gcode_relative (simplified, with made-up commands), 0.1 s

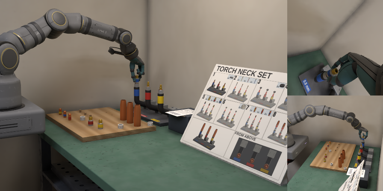R 679 195 161, 0 0 -100, 95 30 0, 13, tips 10 21 105, 16 55 105, 6 38 59. Base. Camera -169 -1265 396, 51 84 -18, 86 -52 1

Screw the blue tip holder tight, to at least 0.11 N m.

G91 G1 X0.0 Y0.0 Z0.0 A0.0 B0.0 C0.0 S5.5
M100 (thumb) -1.6 1.7 -0.3
M100 (index) 1.8 -1.8 -0.3
